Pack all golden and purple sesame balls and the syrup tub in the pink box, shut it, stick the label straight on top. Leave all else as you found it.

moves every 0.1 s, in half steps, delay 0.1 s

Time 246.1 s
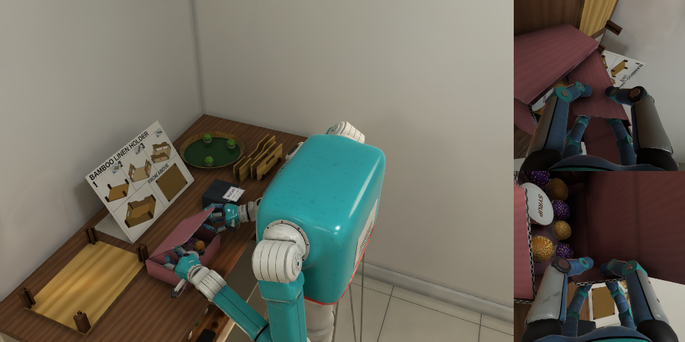C537 R449786557402519500489443581027t500480623i510500619m500520623r479500624e538765620 L428787513435522573424473441026t500520623i522500624m500480623r488500620e519790431

R499498498i509500503r502500499 Li494500498r502500499
Ri507500502 Lr500500499
Li494500497r499500500
Lr499500501
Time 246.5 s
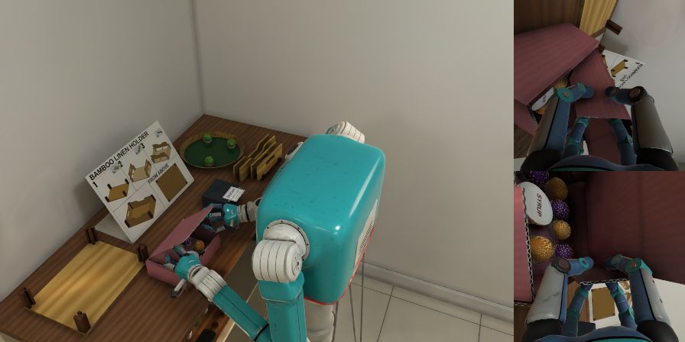C537 R449786557402519500488443581027t500480623i519500623m500520623r480500623e537764620 L429787514435522573424474441026t500520623i519500623m500480623r486500621e518790431

Lr499500501
Lr498500501
hold
Li499500500r498500501
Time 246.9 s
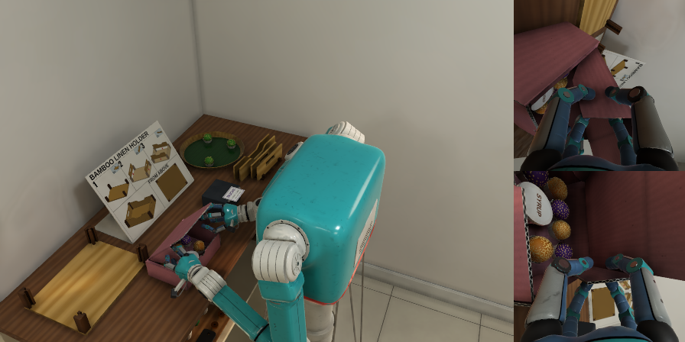C537 R449786557402519499488442581027t500480623i520500623m500520623r480500623e537764620 L429787514436522573424474441026t500520623i516500622m500480623r483500622e518790431

Li501500501r498500501
Rr500500501 Lr498500501
Li502500501
Li502500501r499500500
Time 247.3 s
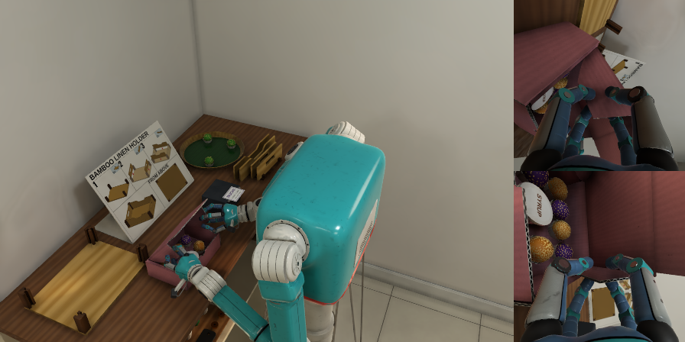C537 R449786557402519499488443581027t500480623i520500623m500520623r480500623e537764620 L429787514436522573424474441026t500520623i517500622m500480623r481500623e518790431

Li503500501
R504498498 Li503500501
R512496497r500500499
R520494495 Li502500500
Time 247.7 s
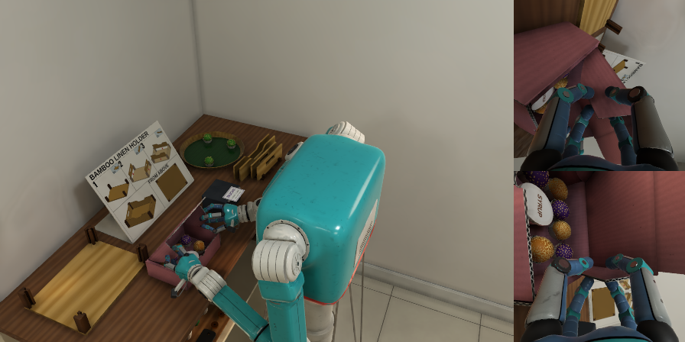C537 R450786557402519499488443581027t500480623i520500623m500520623r480500624e538764620 L429787514436522573424474441026t500520623i519500623m500480623r480500623e518790431

R523492492 Li502500500
R524492489
R524492489 Li499500500
R524490489m500498499e504504498 Li499500500
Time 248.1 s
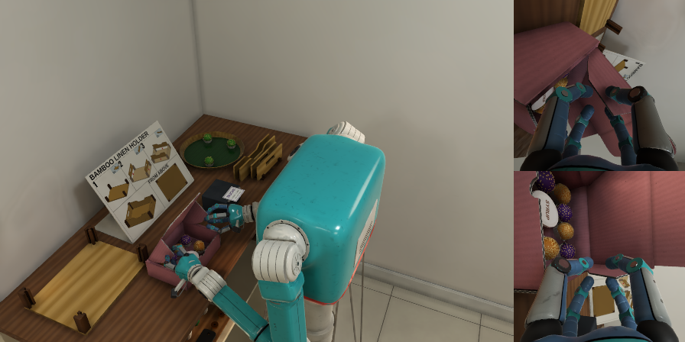C537 R454785555402519499488443581029t500480623i520500623m500522624r480500623e540766620 L429787514436522573424474441027t500520623i521500623m500480623r480500623e518790431

R522490490e502502499 Lt500499500
R517492490e504504498
R511496495e505504498
Re502502499
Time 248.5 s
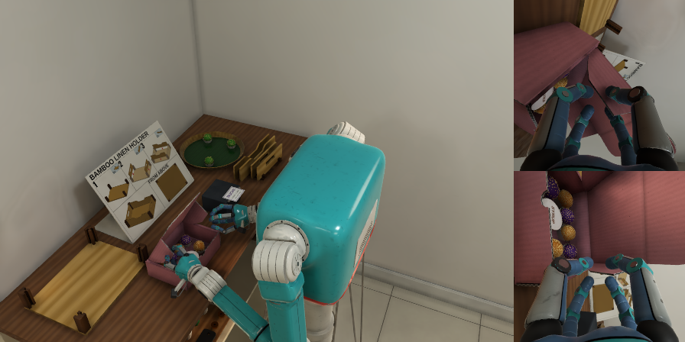C537 R458784554402519499488443581027t500480623i520500623m500520623r480500623e541767620 L429787514436522573424474441027t500520623i520500623m500480623r480500623e518790431

hold
Lt500498499
hold
hold
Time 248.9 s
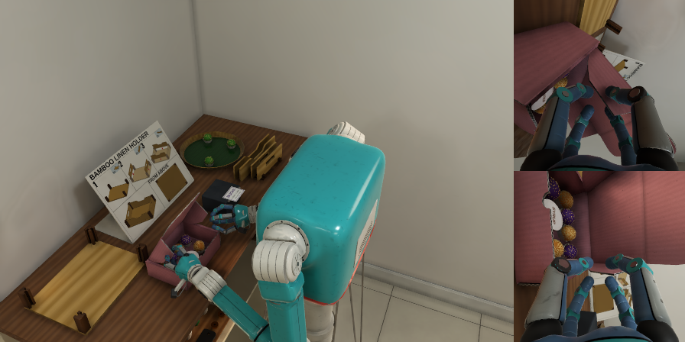C537 R459784553402519499488443581027t500480623i520500623m500520623r480500623e541767620 L429787514436522573424474441027t500520623i520500623m500480623r480500623e518790431

hold
R499500498
hold
hold
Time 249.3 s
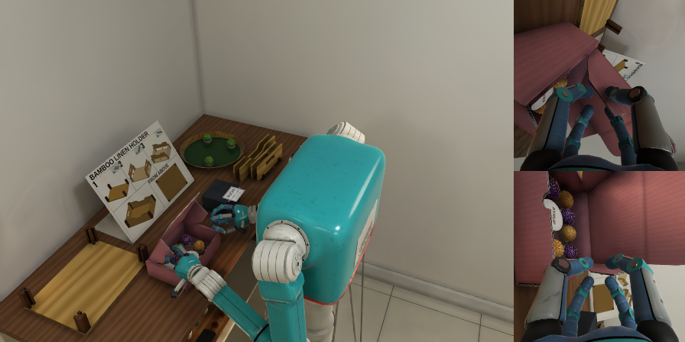C537 R458784553402519499488443581027t500480623i520500623m500520623r480500623e541767620 L429787514436522573424474441026t500520623i520500623m500480623r480500623e518790431

hold
R504490494495498494500
R506480489487496486500
R506472484482492480500
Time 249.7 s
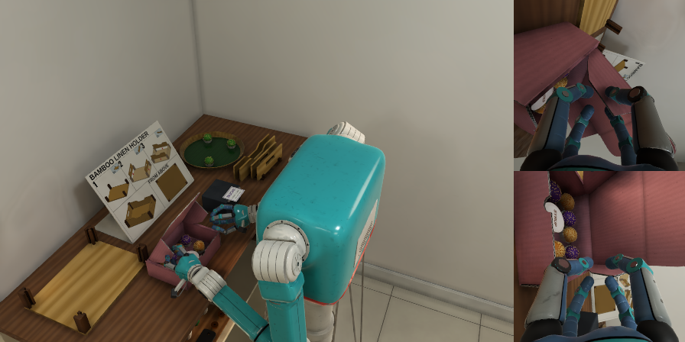C537 R459783552403522498486445582027t500480623i520500623m500520623r480500623e541767620 L429787514436522573424474441026t500520623i520500623m500480623r480500623e518790431

R505466482480492474500e473470514
R505462478481492471500e464464514
R505458476480492470500e461462511
R503454477479492468500e456460509
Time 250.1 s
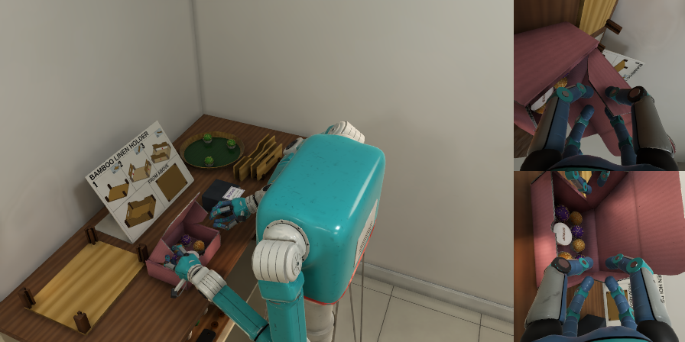C537 R460778549408537489473459587027t500480623i520500623m500520623r480500623e536761622 L429787514436522573424474441026t500520623i520500623m500480623r480500623e518790431

R500448476481494467500e448454506
R495442474483494466500
R490434474486496465500
R480424476492498462500
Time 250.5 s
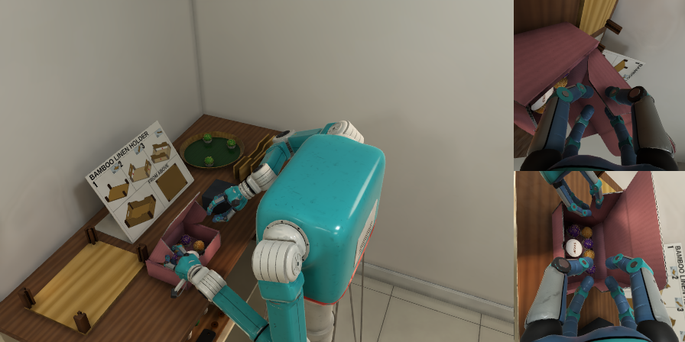C537 R460766543422558477461482590027t500480623i520500623m500520623r480500623e525751623 L429787514436522573424474441026t500520623i520500623m500480623r480500623e518790431

R469414479498500461500e416416470
R453414484504504465500e417404462
R439422490509504465500
R423442499506504464500 Lt500499500
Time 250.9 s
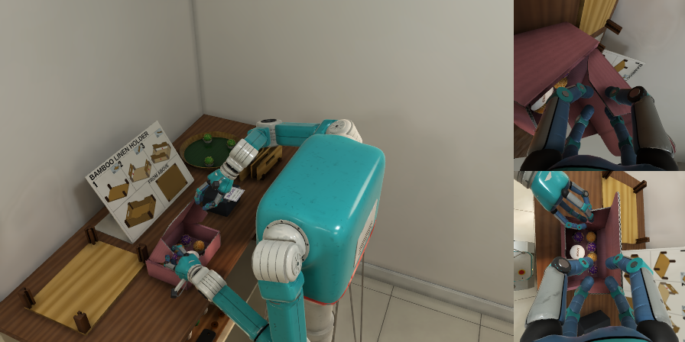C537 R452750539439577479459493591027t500480623i520500623m500520623r480500623e508734617 L429787514436522573424474441026t500520623i520500623m500480623r480500623e519790431

R411468507499504463500
R412498513493502466500
R421518515491502471500
R446532511492502482500
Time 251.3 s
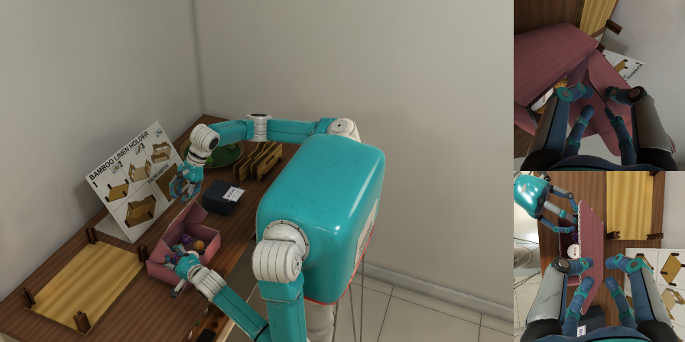C537 R436745540459589480460502592027t500480623i520500623m500520623r480500623e498722607 L429787514436522573424474441026t500520623i520500623m500480623r480500623e519790431

R474540505496502491500
R496540502498500496500
R507534497 L504496500
R511524495 L509496496
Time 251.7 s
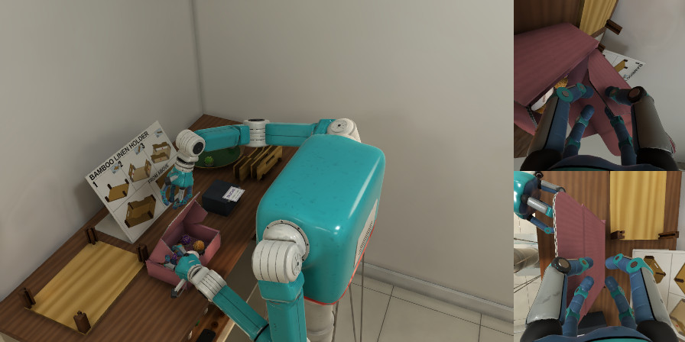C537 R429754542468592477461510592027t500480623i520500623m500520623r480500623e496725602 L429787514436522573424474441026t500520623i520500623m500480623r480500623e519790431

R509518496 L517494488e524496500
R506508499 L529488482e543494503
L539486478e552490503
L533486472e547488497
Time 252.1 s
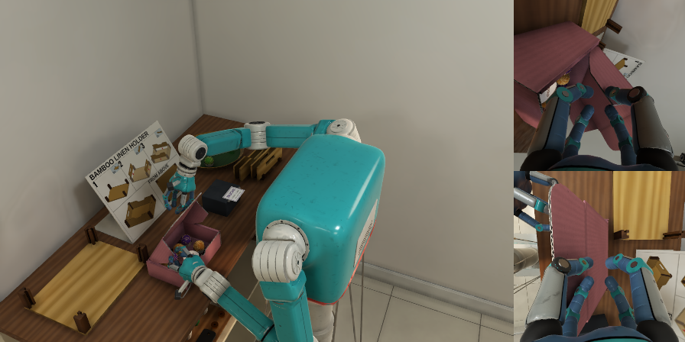C537 R430758541468592477461510592027t500480623i520500623m500520623r480500623e497728603 L433786511436522573424474441026t500520623i520500623m500480623r480500623e524789431

R502498499 L519486465e535488491
Rr499500501 L504486459t500501500e517492484
L493488455e500496471
L488490453
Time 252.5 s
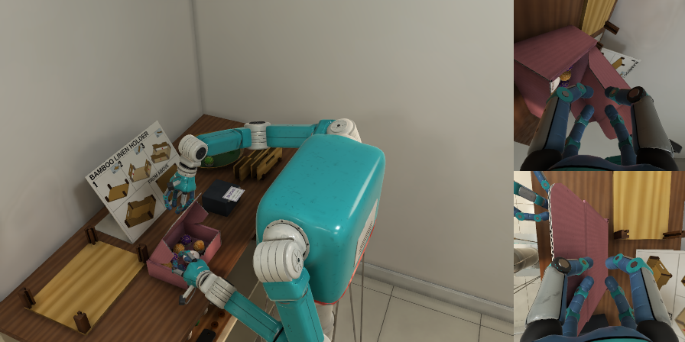C537 R430758541468592477461510592027t500480623i520500623m500520623r480500623e497728603 L436783503436522573424474441026t500519623i520500623m500480623r480500623e531787429

L487490457
L493492475
hold
hold
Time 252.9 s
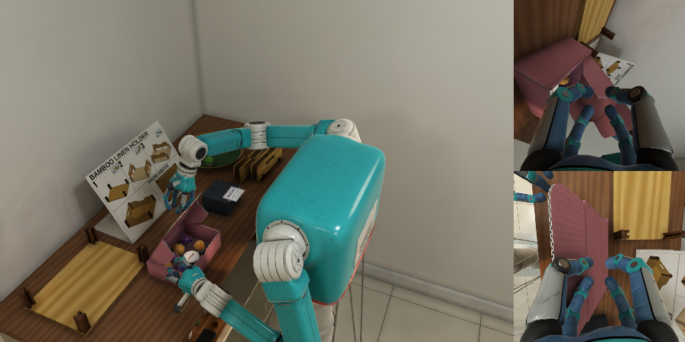C537 R430758541468592477461510592027t500480623i520500623m500520623r479500624e497728603 L434782496436522573424474441026t500520623i520500623m500480623r480500623e529786422

hold
Rr500500499 L501498497
hold
R504500498t500505500i496500500m500496500r506500500 L494496501496502502500
R509506496r504500500 L483496506489508505500
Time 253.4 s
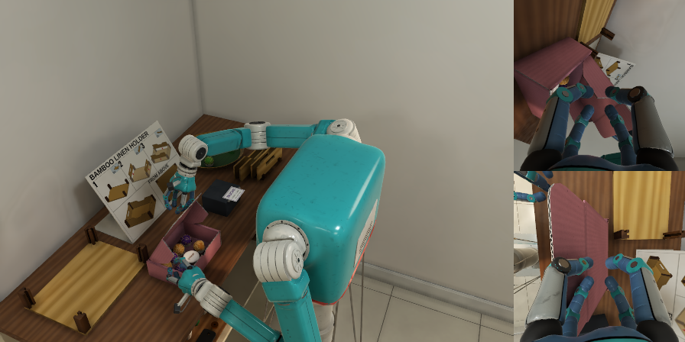C537 R430758541468592477461510592027t500480623i520500623m500520623r480500623e497728603 L434782496436522573424474441026t500520623i520500623m500480623r480500623e529786422

R516514493t500505500i496500500m500496500r505500500 L471496509482514508500
R519518489t500505500i495500500m500495500r505500500 L461496511478518510500
R523520488t500505500r505500500 L455496511474522511500
R524522489t500505500i495500500m500495500r505500500 L453494512473522512500
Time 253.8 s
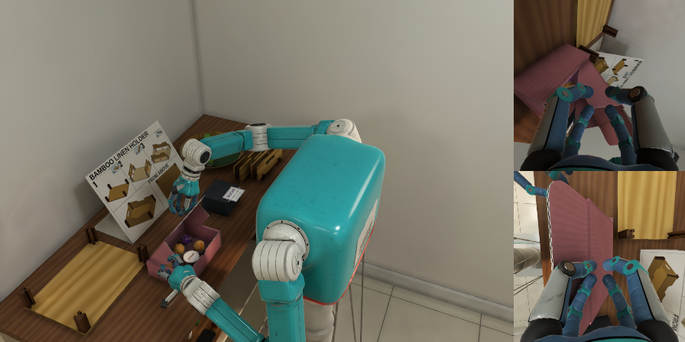C537 R434761539468592477461510592015t500487623i515500623m500515623r487500623e498730604 L427782498442529577420462454026t500520623i520500623m500480623r480500623e517788420

R526522489t500505500i495500500m500495500r505500500 L452494515473524512500
R526522489t500505500i495500500m500495500r504500500 L453494517473526514500
R525522487t500505500i495500500m500495500r504500500e507512506 L455494518475526513500e395470477
R525522487t500505500i495500500m500495500r505500500 L456494520475526513500
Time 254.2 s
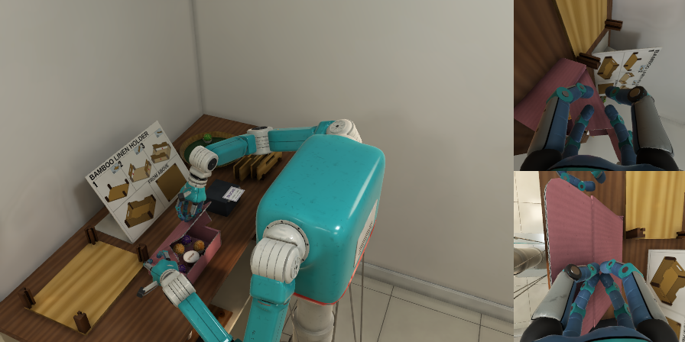C537 R439766537468592477461510592004t500492624i510500623m500510623r492500623e500735605 L417781502454539580418447478026t500520623i520500623m500480623r480500623e494785414

R526522489500498500500t500505499i494500500m500494500 L458494523474526511500
R526522489501498502500t500504498i496500498m500496498r503500498 L460494524476528511500
R526522489t500508496i492500496m500492496r508500496 L461494526476528511500
R526522489502500504500i492500495m500492495 L462494528476528511500
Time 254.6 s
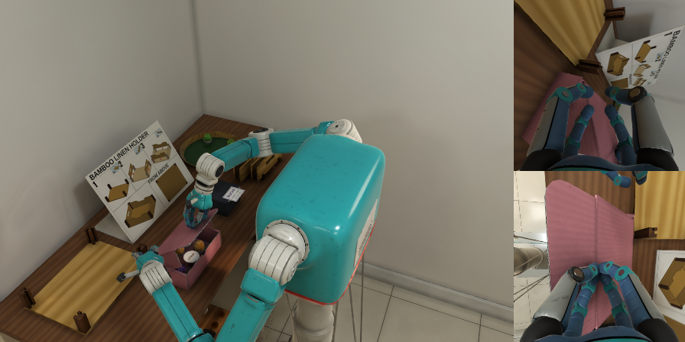C537 R444771535467591477460509591002t500493625i508500624m500508624r493500624e502738606 L408781507466550580421439505026t500520623i520500623m500480623r480500623e473778413

R524524489502500505500i492500496m500492496 L467494534475528509500
R524524489503500507500 L471494539475528507500
R524524489503500507500t500507496r507500496 L476494544475526507500
R526524489503500507500 L482494548472526506500
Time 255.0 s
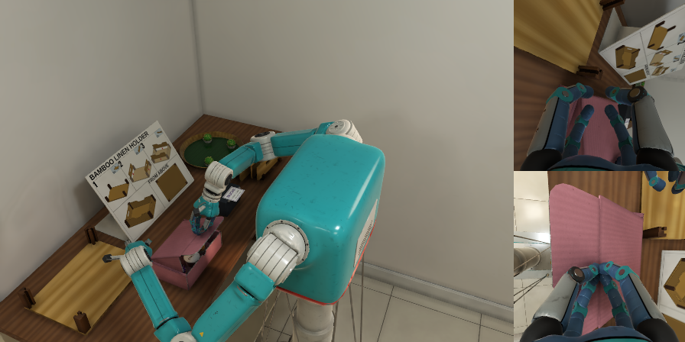C537 R448777533463590478460506591001t500494625i507500624m500508624r494500624e504742606 L400780515479563575429438532026t500520623i520500623m500480623r480500623e456769419

R524524489503500507500t500506496i493500496m500493496r506500496 L487496554471524504500
R524526489502500505500 L494496560470524502500
R524524489502500505500r506500497 L501500565470524500500
R524526489504500505500 L505502570470524500500
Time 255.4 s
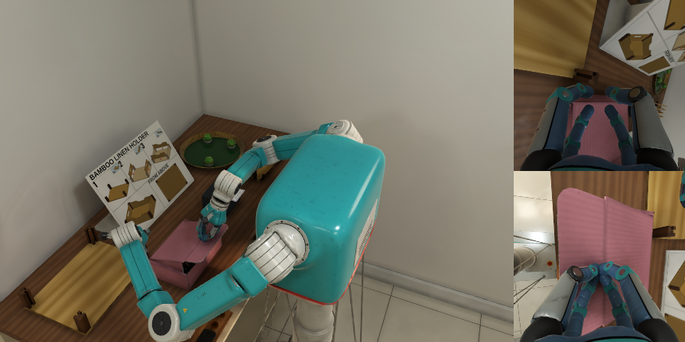C537 R453782531459589480460502592001t500493624i507500624m500507624r494500623e506746606 L398781527491577563438446557026t500520623i520500623m500480623r480500623e443759433

R522526490504500505500t500506497r505500497 L510506577471524500500
R522526490502500505500 L517510582473526499500
R522526490503500507500t500505497e510516498 L523516586476528500500
R520524491503500507500i494500497e508512499 L527520584480528500500
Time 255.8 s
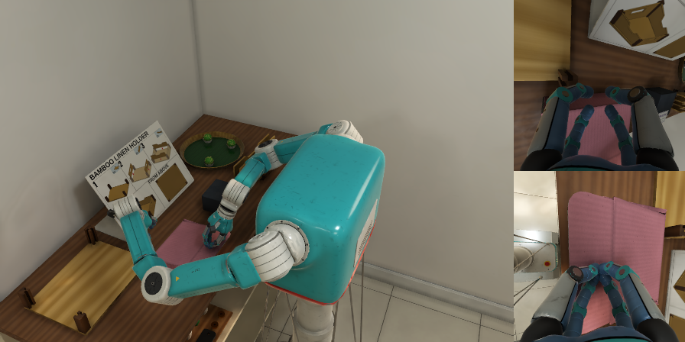C537 R457788529455588482460498591001t500493624i507500624m500507624r493500623e508750605 L401784543502589546451461578026t500520623i520500623m500480623r480500623e436749454

R516520493502500505500m500494497 L527526569485522500500
R513516494502500504500 L519532548489514500500
R509510496502500504500 L511528526496508500500
Rr504500498 L504512509
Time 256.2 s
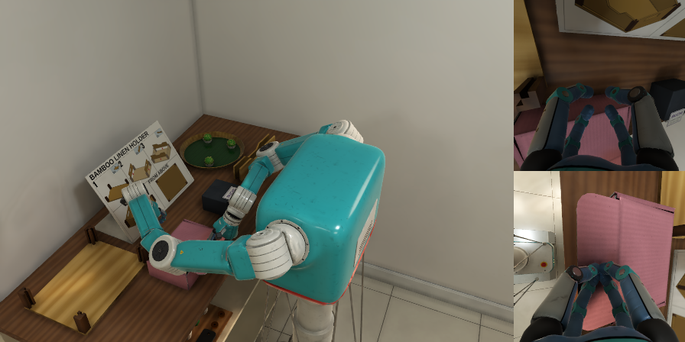C537 R460793528452586484460495591001t500493624i507500624m500507624r494500623e510753604 L406790556509593536463470588026t500520623i520500623m500480623r480500623e439742474

Rt500505497
R501498497 L502496499
hold
R502498499 L504508498
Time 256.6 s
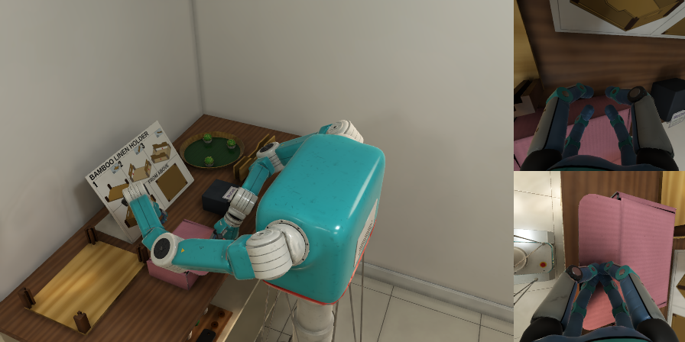C537 R460793527451586484460495591001t500493624i507500624m500507624r493500623e510753604 L406791557509593536464470588026t500520623i520500623m500480623r480500623e439742476

Rt500504497 L505528498
L512542497
L517542494
R502502499501500502500 L517532494
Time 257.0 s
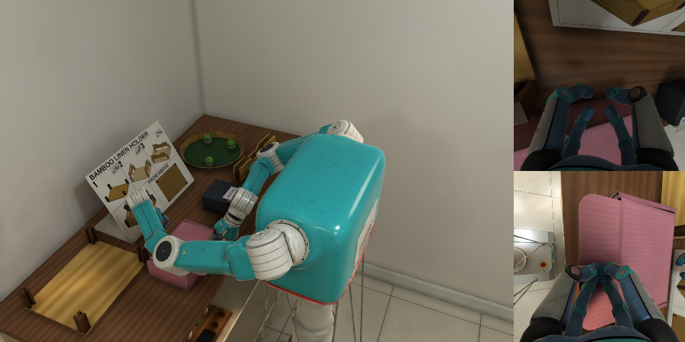C537 R460793527452586484460495591001t500493623i507500624m500507624r493500623e510754604 L408798557509593536464470588026t500520623i520500623m500480623r480500623e441744476

R504510498502500504500 L515518493
R506518499503500507500r504500498 L509506496
R506528499504500509500i495500497m500495497
R503534501505500511500r503500498 L504498498
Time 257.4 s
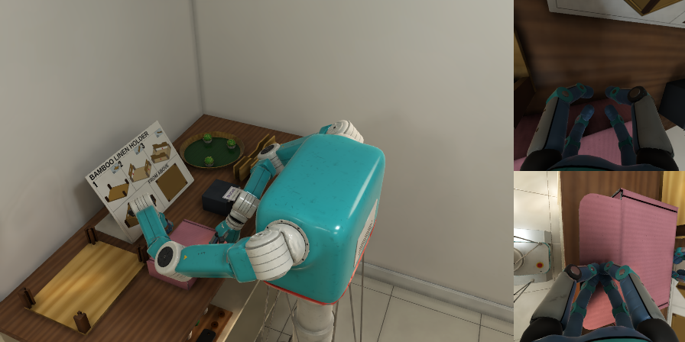C537 R461796527448584485460492591002t500493623i507500624m500507624r494500623e511755604 L410802556509593536464470588026t500520623i520500623m500480623r480500623e442748474

R499538503504500509500
R497542503505500506500r503500498e510514498 L502498499
R499542503e509514496
R504538500501502502500t500504498e511516495 Lm500498500
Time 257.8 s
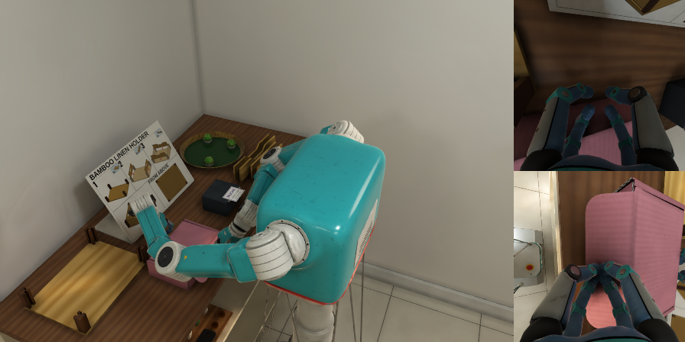C537 R460803527443581487461486591000t500493623i508500623m500506622r493500622e514758603 L410802555509593536464470588025t500520623i520500623m500482623r480500623e442748474

R514536498r503500498
R516534497m500497498 Lm500497500
R517536494502500499500
R506526499
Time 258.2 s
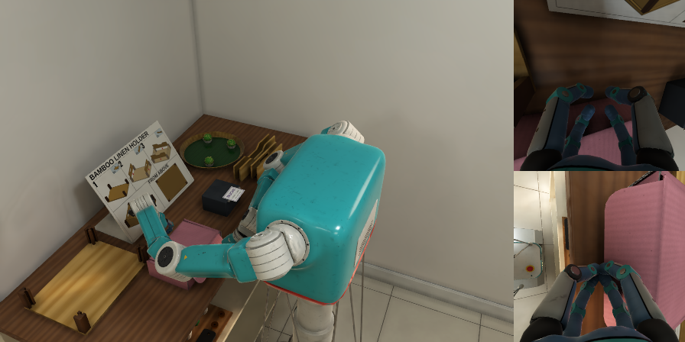C537 R464810526442581487461486591000t500493623i508500623m500506622r492500623e516762602 L410802556509593536464470588025t500520623i520500623m500482622r480500623e442748474

R485508507 Lm500497501
R473494512
R471480513i495500497r504500498 Lm500496501
R474470511r504500498e483476510
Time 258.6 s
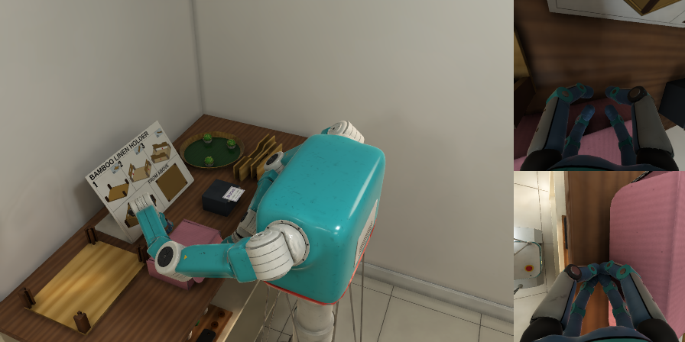C537 R462811527443581488461486591000t500493623i508500623m500505621r492500623e517763602 L410802556509593536464470588025t500520623i520500623m500482622r480500623e442748474

R480462509m500499499
R485460507
R490458507501500502500 Lm500495502
R492458506502500504500
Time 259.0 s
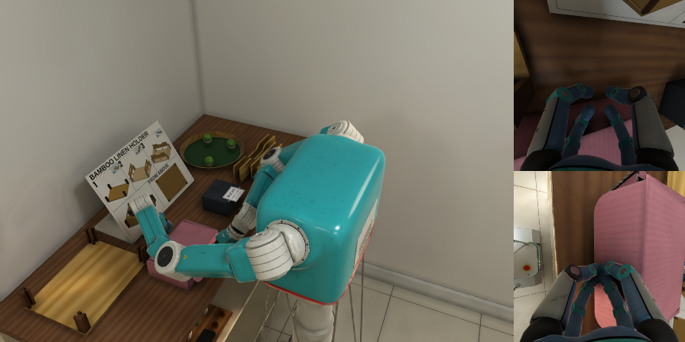C537 R458804529443581488461486591000t500493623i508500623m500506621r492500623e514759603 L410802556509593536464470588025t500520623i520500623m500481623r480500623e441748474

R491460504502500505500i496500498
R487462506503502507500m500498499
R484464507505500511500e486480504
R480470509505500511500
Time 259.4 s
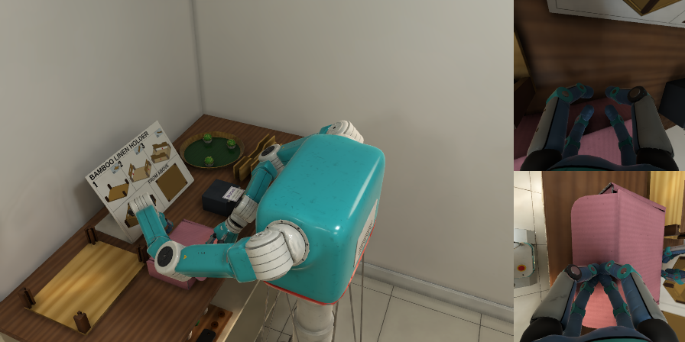C537 R456796530439579489462483591000t500493623i508500623m500506621r492500623e512756604 L410802556509593536464470588027t500520623i520500623m500480624r480500623e441748474

R476480511504500509500
R474492511503500507500t500498500i501500501m500504502r496500501 Lm500497500
R471500513503500507500t500499500i499500501m500502502r498500502
R469504514i498500500r498500501
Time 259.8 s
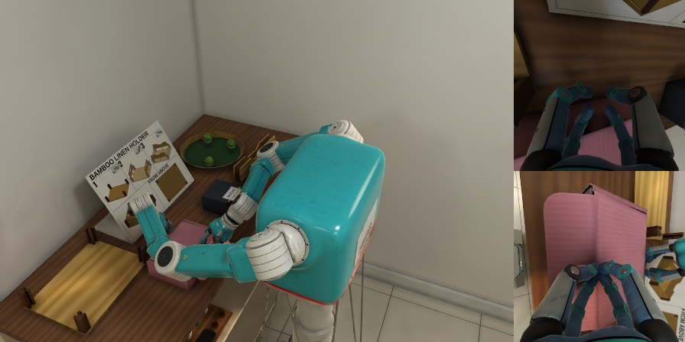C537 R451793532434575491463478590003t500492623i509500624m500508622r491500623e511753605 L410802556509593536464470588027t500520623i520500623m500480623r480500623e441748474

R471502513t500502499i496500499m500499500r499500500 Lm500497500
R478500510501500502500m500497499r500500501e495490502
Rt500502500
Rt500497500m500497500 Lm500497501
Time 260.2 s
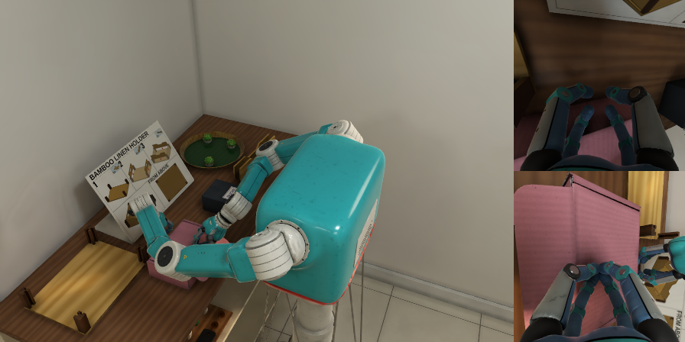C537 R445794535433574492463476590004t500492623i508500624m500509623r492500623e510752606 L410802556509593536464470588026t500520623i520500623m500480623r480500623e441748474

Ri497500499r501500500
Rt500500499i497500498m500498498r499500499
R513494494498500496500t500499499i500500498m500502498r496500499
R533486485497500493500t500486501i515500501m500515500r482500502
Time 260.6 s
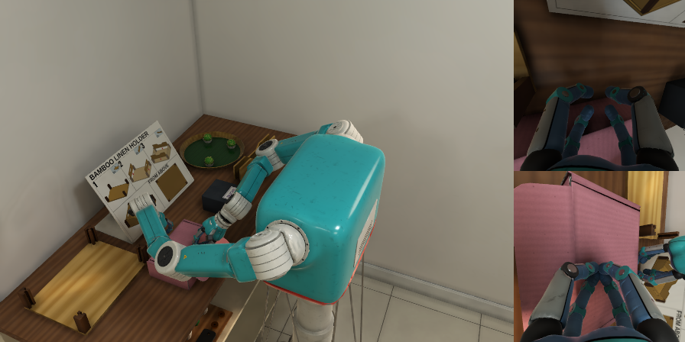C537 R445794535433574492463477590005t500490623i507500624m500508624r492500623e510752606 L410802556509593536464470588027t500520623i520500623m500480623r480500623e441748474

R547476479494500487500t500475501i530500501m500530501r468500502 Lm500498501
R550466475492500482500t500472500i533500500m500532500r468500501
R547458477489500476500t500481499m500522499r475500499e488484499 Lm500499501
R541452479489500474500r488500499
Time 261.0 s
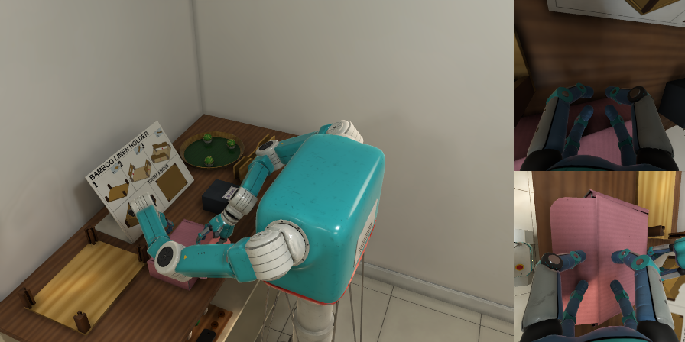C537 R455789530442580488461486591059t500463624i535500624m500536624r463500624e510752605 L410802556509593536464470588028t500520623i520500623m500479624r480500623e442748474

R535446484489500474500i505500499r496500499
R531442486489500474500i501500500m500501500r501500500 Lm500501500
R524438489489500474500
R514436492489500476500r501500500 Lm500501499
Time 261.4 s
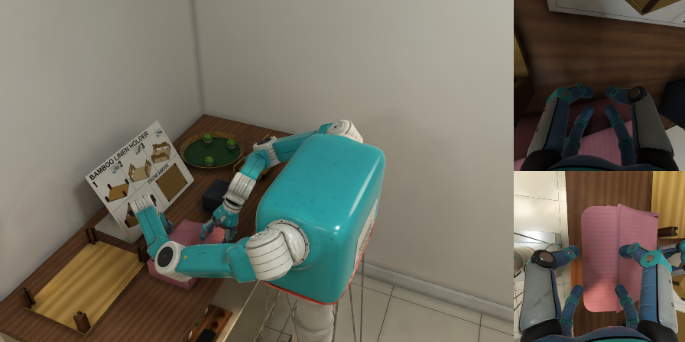C537 R462778527458589481460501592071t500458623i542500623m500542623r457500623e507748605 L410802556509593536464470588028t500520623i520500623m500479624r480500623e442748474

R501436497492500477500e479466496
R487438506495500478500t500501500m500499500r501500500e476458495
R471450513500500480500
R455468518508502483500
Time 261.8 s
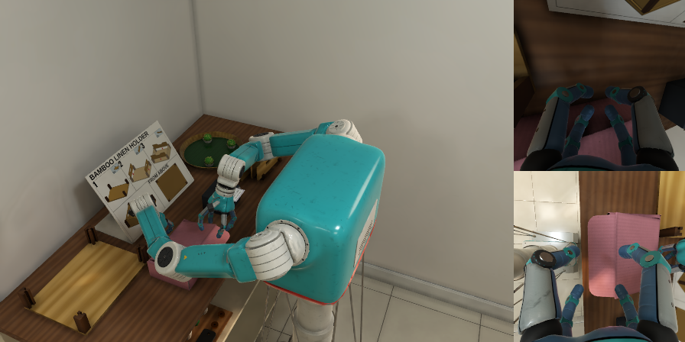C537 R462765527473593476461512591071t500458623i542500623m500542623r458500623e502741604 L410802556509593536464470588026t500520623i520500623m500480623r480500623e442748474

R445484520515502485500
R442492522518502486500
R444494523517502488500
R448494521516502491500
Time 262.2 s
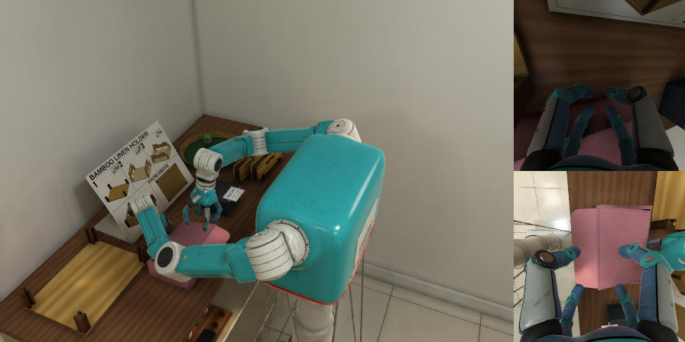C537 R450763532484598487464507593070t500459623i542500623m500542623r458500623e497732599 L410802556509593536464470588027t500520623i520500623m500480623r480500623e442748474

R461494515512502492500
R483496506507500497500
R498498501
hold
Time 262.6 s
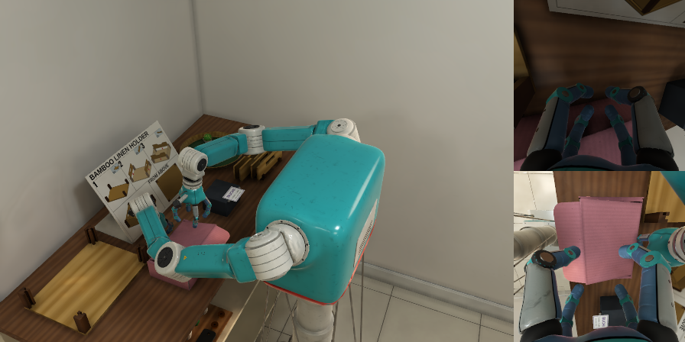C537 R443762535489599494465502594070t500459623i542500623m500542623r458500623e493727594 L410802556509593536464470588027t500520623i520500623m500480623r480500623e442748474

hold
hold
R509510496501500502500
R516524493502500504500
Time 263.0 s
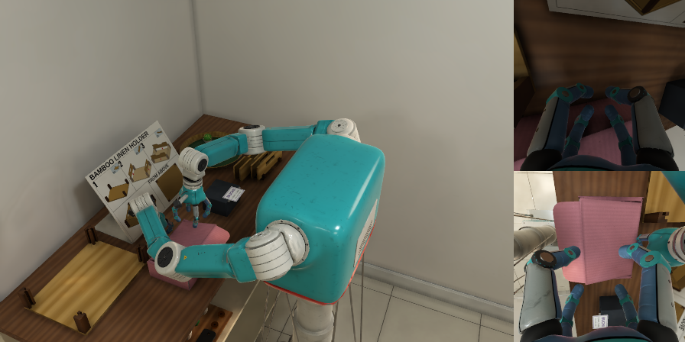C537 R443763535488599494465501594070t500459623i542500623m500542623r458500623e493727594 L410802556509593536464470588027t500520623i520500623m500480623r480500623e442748474

R520530491502502504500
R520530491502502504500
R521530493502500505500
R519528494502500505500
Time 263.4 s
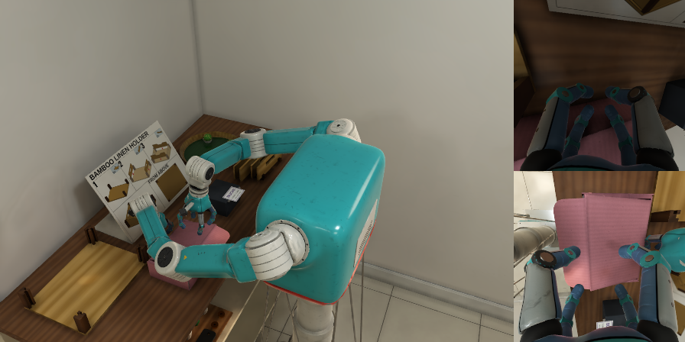C537 R447770534486599495465499594070t500459623i542500623m500542623r458500623e495731595 L410802556509593536464470588027t500520623i520500623m500480623r480500623e442748474

R518530492502500504500
R520530491502500504500
R520530491502502505500
R518528492502502505500
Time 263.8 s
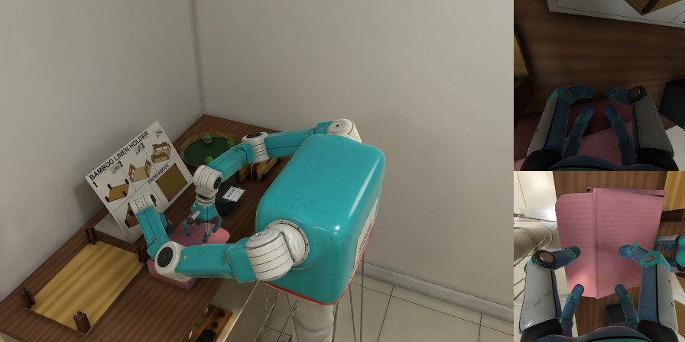C537 R451777532482598497465497594070t500459623i542500623m500542623r458500623e497736596 L410802556509593536464470588027t500520623i520500623m500480623r480500623e442748474

R518530492502500504500
R518528492503500507500e506512504
R515520493506500513500
R509512496509500520500
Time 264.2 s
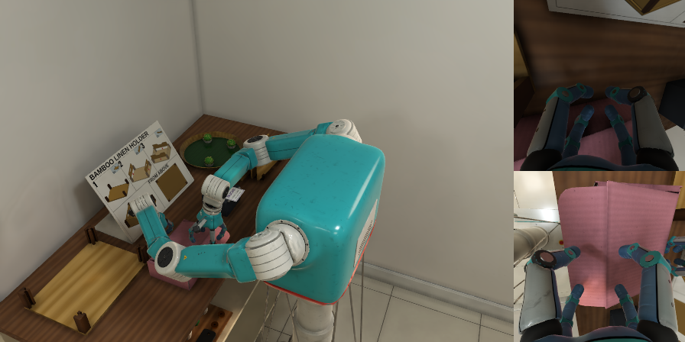C537 R454783531477597499466493594070t500459623i542500623m500542623r458500623e498740596 L410802556509593536464470588027t500520623i520500623m500480623r480500623e442748474

R507510497512500527500
R507510497517500532500
R509510496517500534500
R509508496516500535500
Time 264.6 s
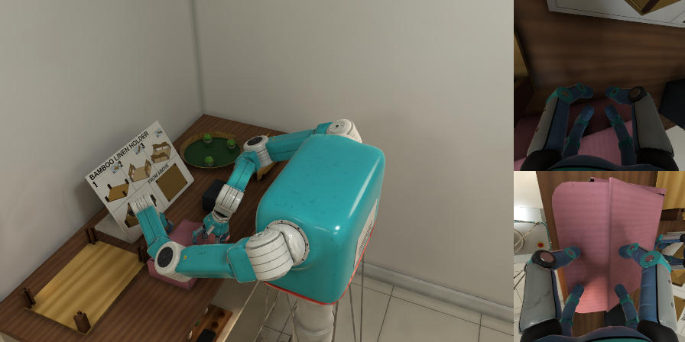C537 R455786530458590508469477592070t500459623i542500623m500542623r458500623e499741596 L410802556509593536464470588027t500520623i520500623m500480623r480500623e442748474

R509510496516500537500
R507510497516500537500e496504482
R507510497518500536500e495502478
R507510497518500536500e497510475
